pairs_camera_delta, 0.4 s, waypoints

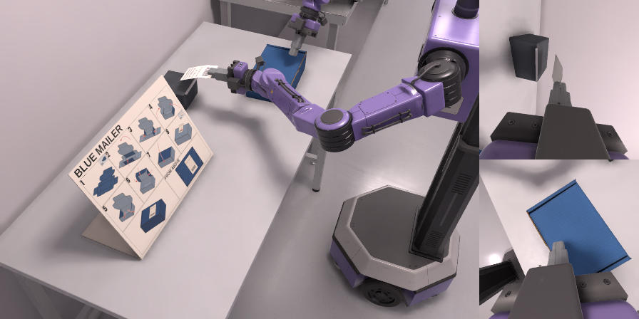R 189 -377 1664, -35 88 33, -75 -47 47, 0. L -88 -283 1547, -89 -23 40, -11 -73 -67, 0. Base. Camera 1060, 0 -70 -72

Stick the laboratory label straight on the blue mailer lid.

R: position x=-18 y=-12 z=-10 rotation rx=+2.5 ry=-2.9 rz=-4.5 grip=+26 | L: position x=+28 y=-15 z=+4 rotation rx=+0.0 ry=-0.5 rz=-0.5 grip=-1 | base forward=+0 left=+0 turn_left=+0.0
